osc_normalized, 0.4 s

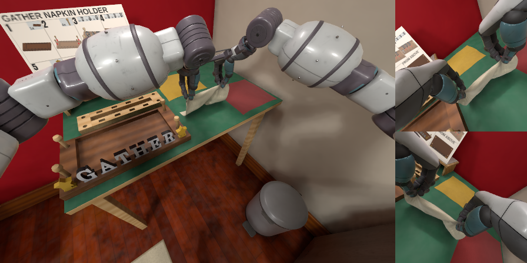R 807 -262 124, -1 0 -100, 91 42 -1, 0, tips 25 52 153, 29 70 153, 8 63 155. L 751 -103 123, 0 0 -100, -99 -16 0, 0, tips 23 -54 153, 31 -72 155, 6 -65 152. Base. Camera 257 -18 458, 65 -15 -75, -23 -97 0

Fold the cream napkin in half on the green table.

[-0.093, -0.034, -0.030, 0.000, 0.000, 0.000, 1.00, 0.000, 0.000, 0.000, 0.000, 0.000, 0.000, 0.000, 0.000, 0.000, -0.095, -0.033, -0.025, 0.000, 0.000, 0.000, 0.99, 0.000, 0.000, 0.000, 0.000, 0.000, 0.000, 0.000, 0.000, 0.000, 0.000, 0.000, 0.000]
